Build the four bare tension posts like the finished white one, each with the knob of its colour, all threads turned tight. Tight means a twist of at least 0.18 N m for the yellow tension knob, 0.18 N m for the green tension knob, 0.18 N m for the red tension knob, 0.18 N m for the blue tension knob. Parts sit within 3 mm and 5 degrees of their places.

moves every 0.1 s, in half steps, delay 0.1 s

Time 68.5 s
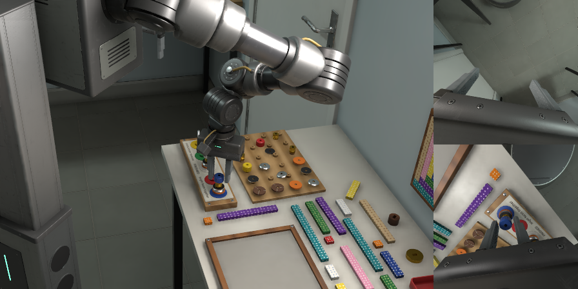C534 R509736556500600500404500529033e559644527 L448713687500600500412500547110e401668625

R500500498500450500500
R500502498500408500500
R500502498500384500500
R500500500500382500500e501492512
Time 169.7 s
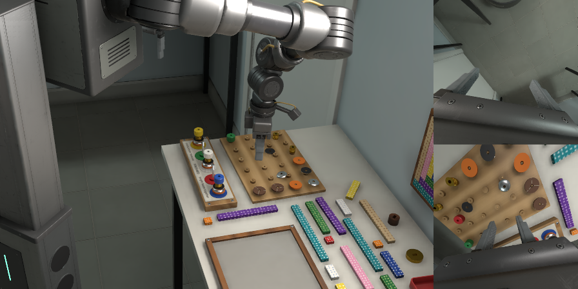C534 R538735582500600500505500400043e563627541 L448713687500600500412500547110e401668625

R577514450500392500500e518476463
R576516452500394500500e514486461
R568514459500412500500e510494460
R552510467500444500500e508502460
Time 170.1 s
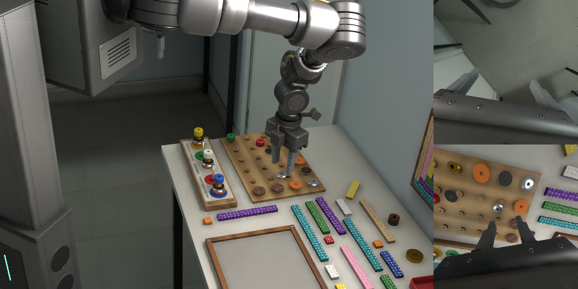C534 R553738572500600500572500431043e567622534 L448713687500600500412500547110e401668625

R531506478500472500500e503508470
R515502489e503502484
Re500500496
hold
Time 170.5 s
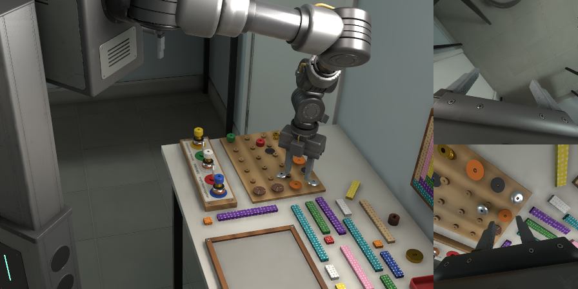C534 R561740567500600500588500452043e568623528 L448713687500600500412500547110e401668625

hold
R498514500
R498526502
R498536502
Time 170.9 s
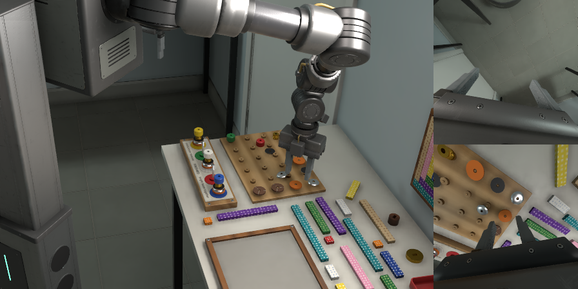C534 R561740567500600500588500452043e567623528 L448713687500600500412500547110e401668625

R500536502
R500532500
R500522500
hold
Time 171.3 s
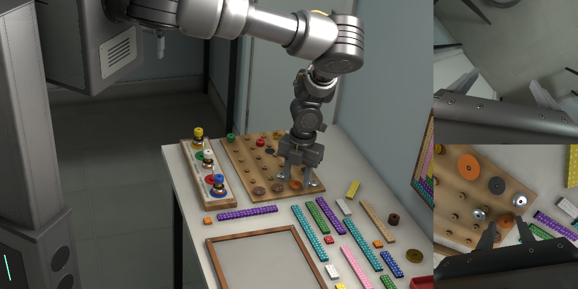C534 R561748568500600499588500452043e565628531 L448713687500600500412500547110e401668625

hold
R500500500
hold
hold
R498498500502500500460
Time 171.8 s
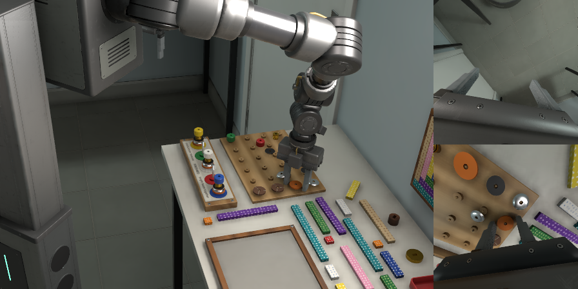C534 R561749567500600500588500452043e565629531 L448713687500600500412500547110e401668625

R498498500502500500460
R500500500500500500460
R500500500500500500463
hold
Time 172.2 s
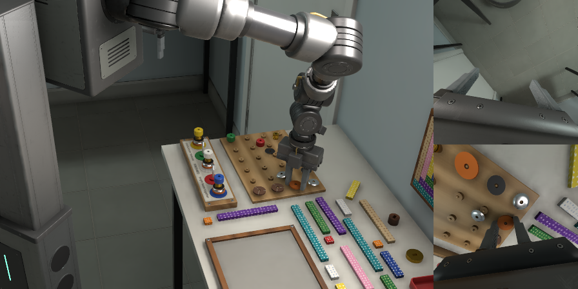C534 R561749567500600500588500452032e565629530 L448713687500600500412500547110e401668625

hold
R500488500
R500468500
R488452505
R465452514
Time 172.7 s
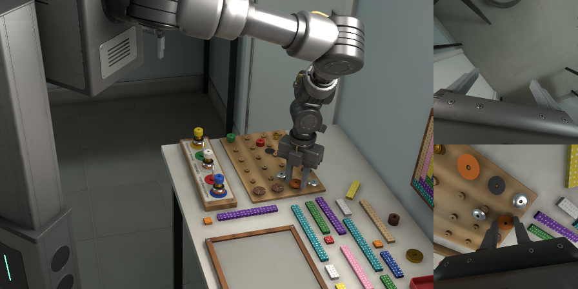C534 R561746567500600501588500452032e566627529 L448713687500600500412500547110e401668625

R436460531500500502500
R410470542502500504500e494492538
R395476549502500506500
R389478551502500506500
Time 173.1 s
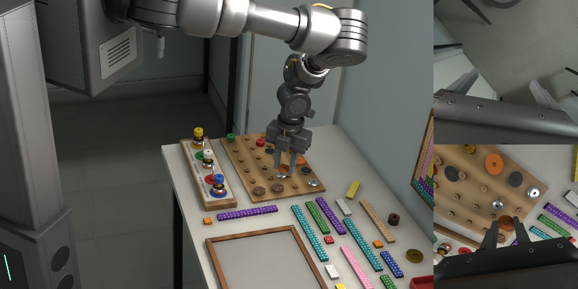C534 R550738572499600501588502452032e566624532 L448713687500600500412500547110e401668625

R391478551504500506500
R391478549504500506500
R391482549504500506500
R389488551502500506500e462516576
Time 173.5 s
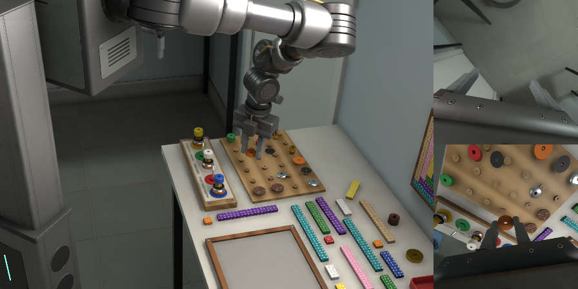C534 R528733582495600503588506452032e563626543 L448713687500600500412500547110e401668625

R394496547502500506500e456520576
R400504545502500506500e455522570
R416508538
R443508527502500502500
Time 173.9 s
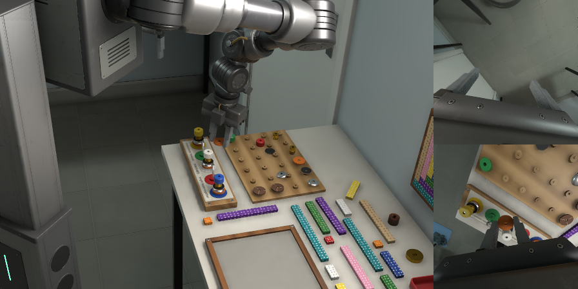C534 R506732592491599505587510452032e554630558 L448713687500600500412500547110e401668625

R467504514
R486502505
hold
hold
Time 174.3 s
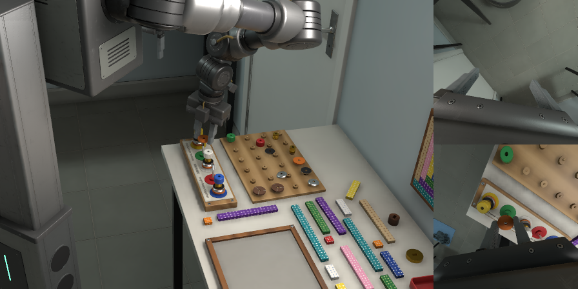C534 R498733596490599505587512452032e549633564 L448713687500600500412500547110e401668625

hold
R500502500
R498506498
R498510496
R498512498
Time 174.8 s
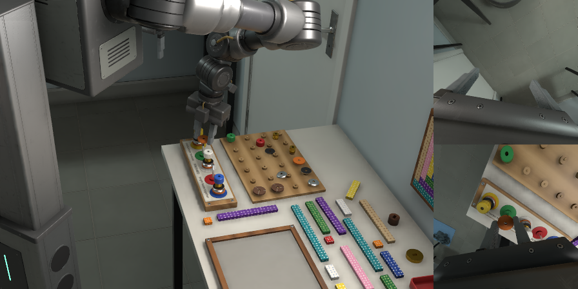C534 R498734596490599505587512452032e549633564 L448713687500600500412500547110e401668625

R500512498
R502512498
R502512498
R502512498
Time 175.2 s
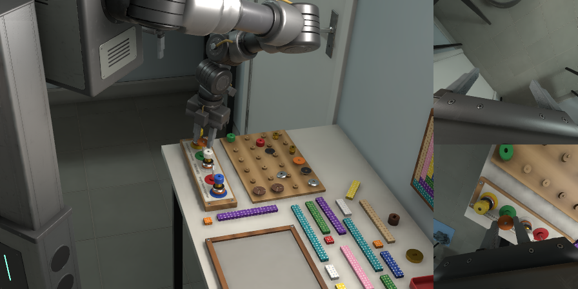C534 R498736596490599505587512452032e549635563 L448713687500600500412500547110e401668625

R502512498
R502512498
R500512498498500496500
R500512500494500490500
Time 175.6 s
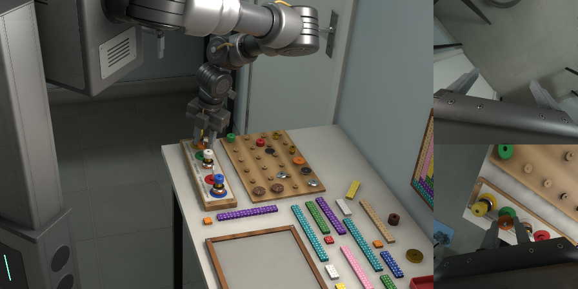C534 R498739596489599506587512452032e548636563 L448713687500600500412500547110e401668625

R500512500493500488500
R500512500494500490500
R500512500496500492500
R498512498496500492500
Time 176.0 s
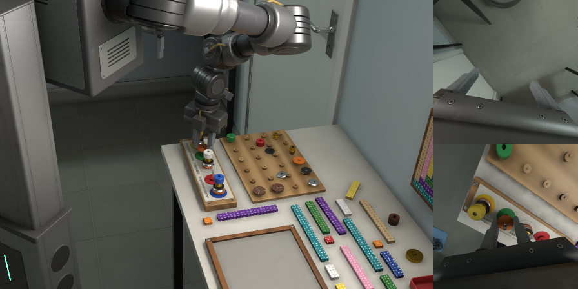C534 R498741596496600502588504452032e544638567 L448713687500600500412500547110e401668625

R500512500
R500512500
R500510500
R500510500
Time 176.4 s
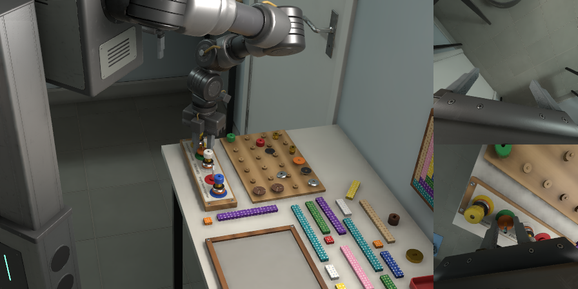C534 R498744596500600500588500452032e541639569 L448713687500600500412500547110e401668625

R500510500
hold
R500500500
hold
hold
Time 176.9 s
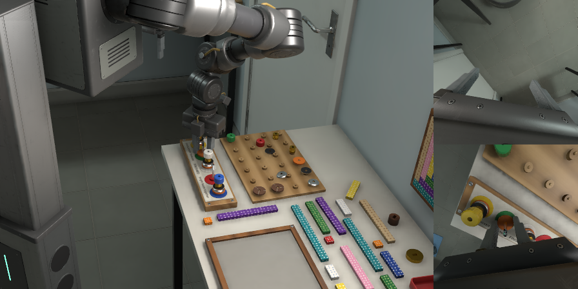C534 R498745596500600500588500452032e541640569 L448713687500600500412500547110e401668625

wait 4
R498500500
R498502500
hold
hold
R500502500500500500510
R500502500500500500508
hold
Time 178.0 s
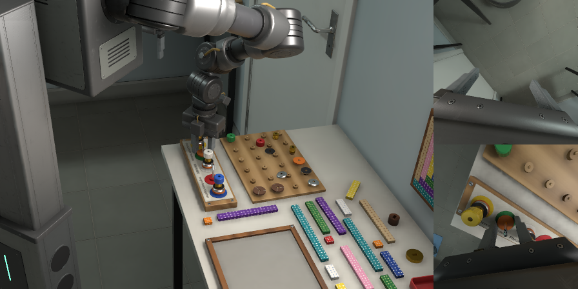C534 R498746596500600500588500452042e541640569 L448713687500600500412500547110e401668625

hold
R500494498
R500472498
R500450500
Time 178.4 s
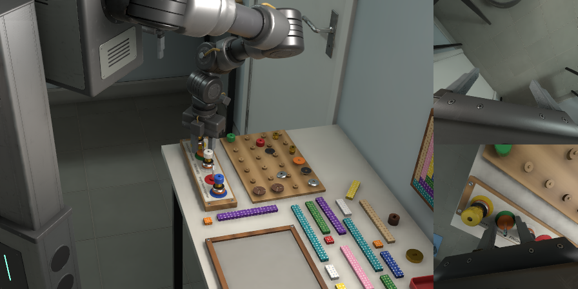C534 R498745596500600500588500452040e541640569 L448713687500600500412500547110e401668625

R504432500
R510430496
R537448490
R567472479
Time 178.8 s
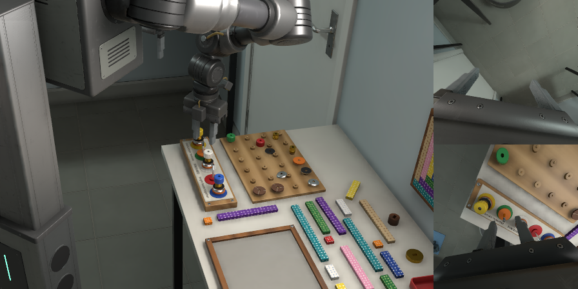C534 R499732595500600501588500452040e545633569 L448713687500600500412500547110e401668625

R592492470
R602504465
R606512463e550480426
R608514463e544480428
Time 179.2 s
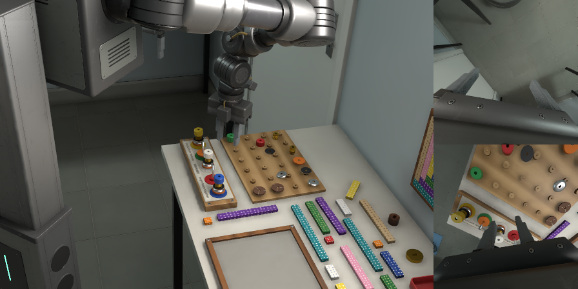C534 R518731589500600500588500452040e555628558 L448713687500600500412500547110e401668625

R606516465
R608518465
R606518465
R606518465
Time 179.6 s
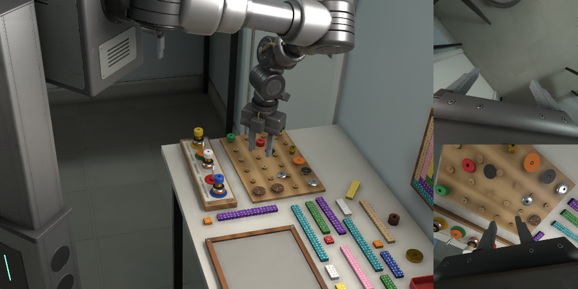C534 R539734582500600500588500452040e563625544 L448713687500600500412500547110e401668625

R606518465
R604516465
R598514469e507496474
R587514472e505496484
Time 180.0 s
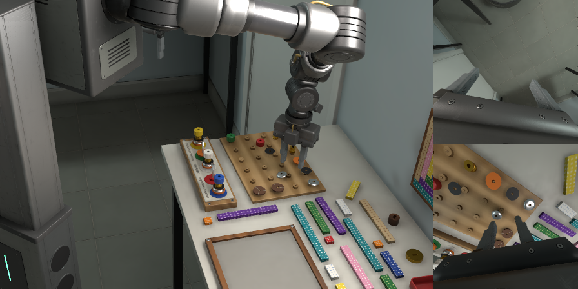C534 R561738575500600500588500452040e566624533 L448713687500600500412500547110e401668625

R567510477
R547508484
R522502493
hold
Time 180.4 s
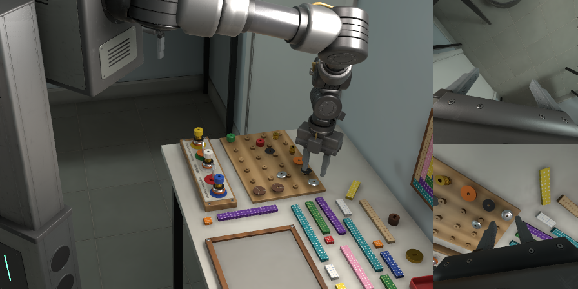C534 R573740571500600500588500452040e567623531 L448713687500600500412500547110e401668625

R500500500
hold
hold
R500506500
R498518500
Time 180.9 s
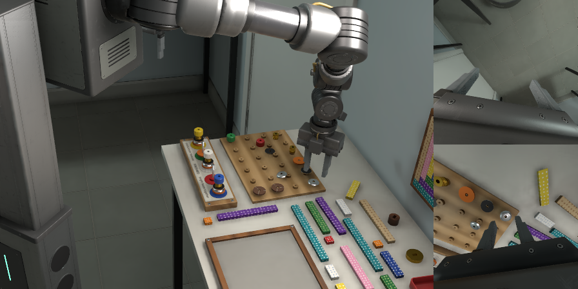C534 R573740571500600500588500452040e567624531 L448713687500600500412500547110e401668625

R498530500
R498538500
R502534500
R500526498498500500500
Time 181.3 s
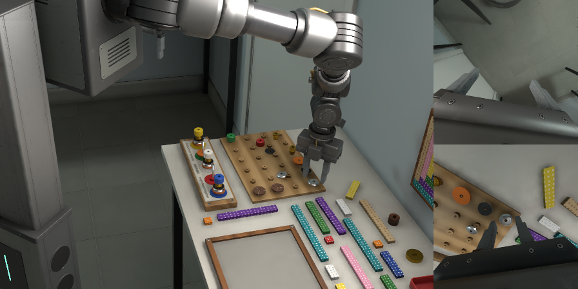C534 R573746571500600500588500452040e565627532 L448713687500600500412500547110e401668625

R500514500
hold
R500500500
hold
hold
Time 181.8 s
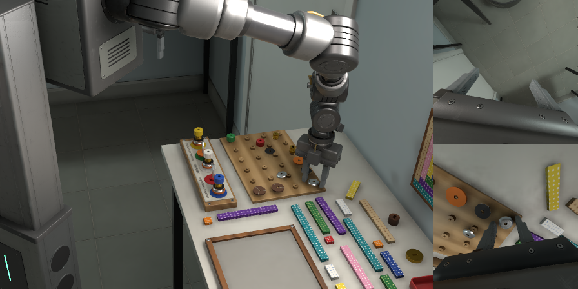C534 R573749571500600499588500452040e564630534 L448713687500600500412500547110e401668625

R500498500500500500460
hold
hold
hold
hold
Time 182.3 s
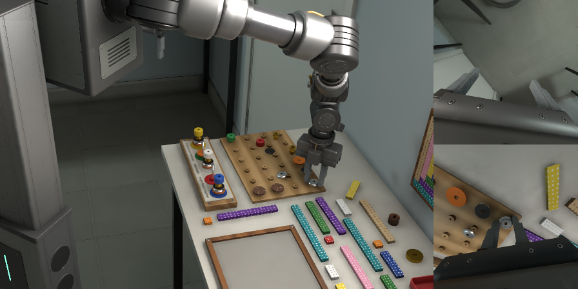C534 R573748571500600499588500452029e564630534 L448713687500600500412500547110e401668625

hold
R500496500
R498478500
R494458502
R474452509
R449458516502500502500
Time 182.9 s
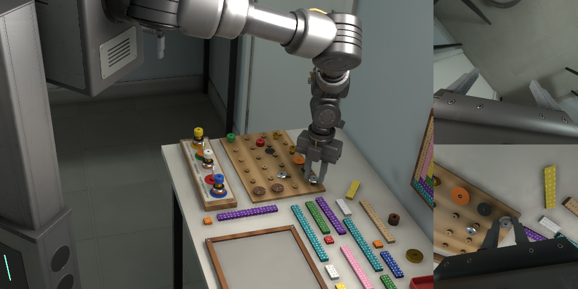C534 R573745571500600499588500452029e565627533 L448713687500600500412500547110e401668625

R419468526
R398478535502500504500
R388482539502498504500e492500534
R386484538502500506500e488504541
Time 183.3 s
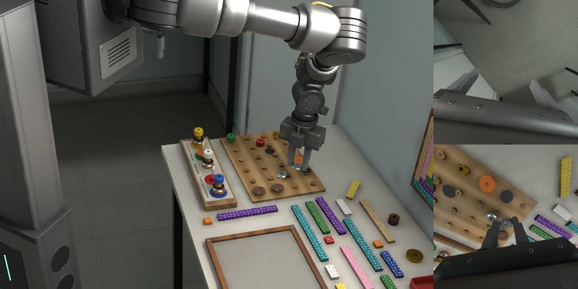C534 R559738576499600501588501452029e566624533 L448713687500600500412500547110e401668625

R388482537502500504500e486506543
R388482537502500504500e482510547
R388482537502500504500e477512553
R388484537502500506500e473512559
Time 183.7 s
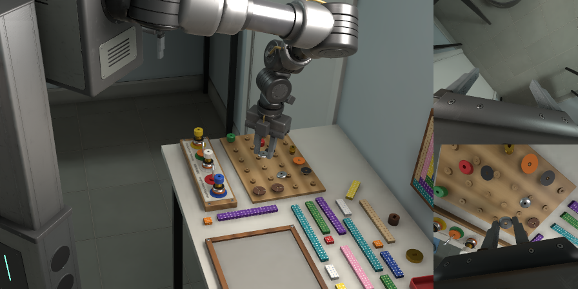C534 R536734583496600502588505452029e563625541 L448713687500600500412500547110e401668625

R388488537502500506500e467516564
R388494537504500504500
R394502535502500504500
R408508530502500504500
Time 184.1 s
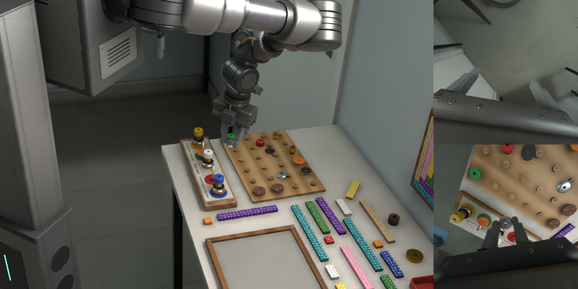C534 R511732592492600504587509452029e555630557 L448713687500600500412500547110e401668625

R431508523
R457506514
R480502507
hold
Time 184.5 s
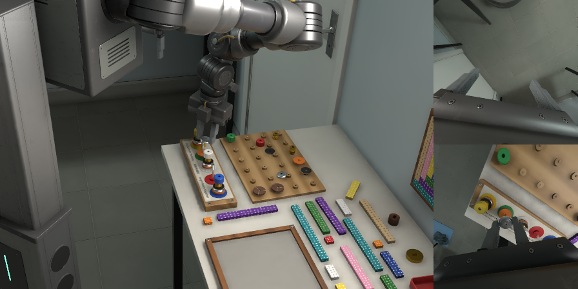C534 R499733596491599505587510452029e549633563 L448713687500600500412500547110e401668625

hold
hold
R498504500
R498508500
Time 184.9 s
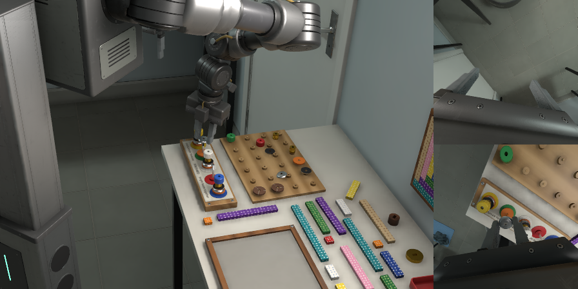C534 R498734596491599505587510452029e549634564 L448713687500600500412500547110e401668625

R498510498
R500510498
R500512498
R502512498
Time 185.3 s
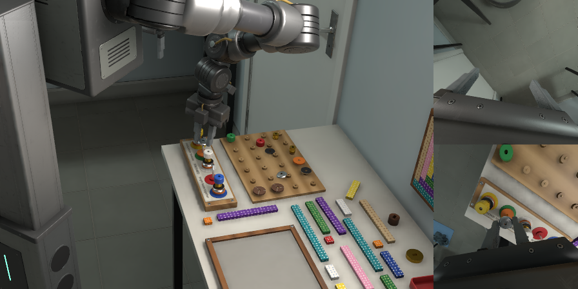C534 R498736596491599505587510452029e548635563 L448713687500600500412500547110e401668625

R502512498
R502512498
R502514498
R502512498
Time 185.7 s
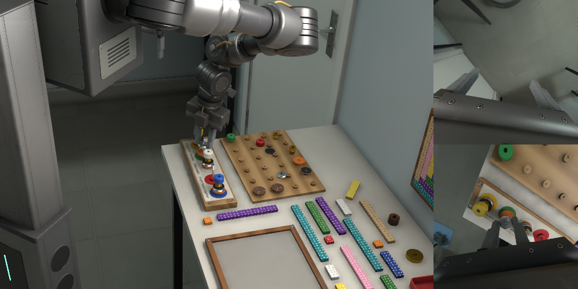C534 R498738596491599505587511452029e548636563 L448713687500600500412500547110e401668625

R500512498498500496500
R500512498496500492500
R500512498494500490500
R500512498494500490500
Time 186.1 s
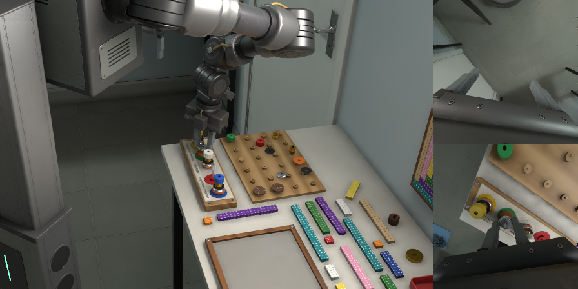C534 R498740596494600503588507452029e546638564 L448713687500600500412500547110e401668625

R500512500494500492500
R500512500496500492500
R500512500
R498512500
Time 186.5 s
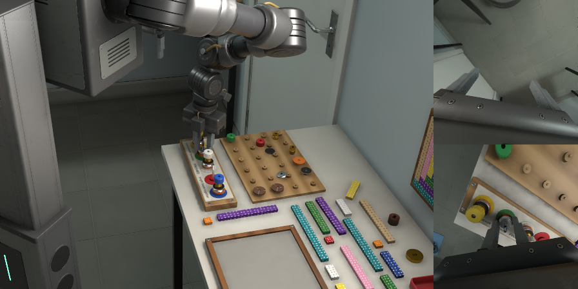C534 R498743596500600500588500452029e541640569 L448713687500600500412500547110e401668625

hold
R500504498
hold
hold
R500502498498500500510
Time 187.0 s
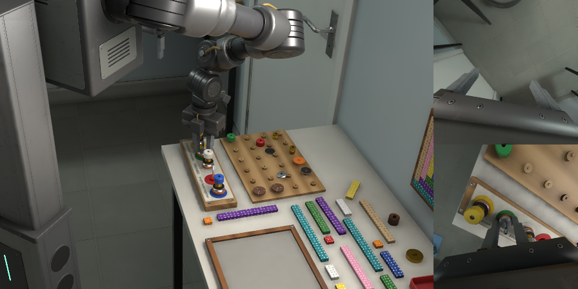C534 R498744596500600501588500452029e541640569 L448713687500600500412500547110e401668625

hold
hold
R500500500
R500492500
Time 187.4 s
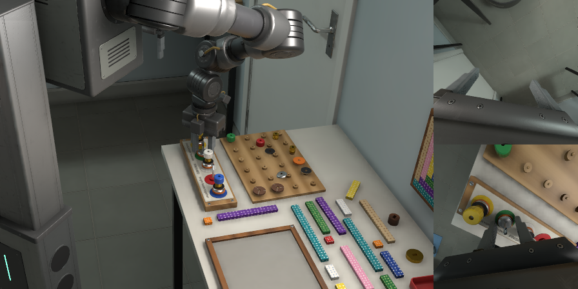C534 R498744596500600500588500452039e541641569 L448713687500600500412500547110e401668625

R500470502e508478506
R502448500e516462509
R506434498
R520438497
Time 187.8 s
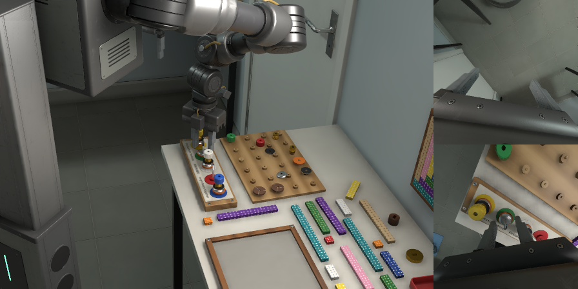C534 R498739596500600500588500452039e542637570 L448713687500600500412500547110e401668625

R550458492
R583480484
R605498481
R615510480
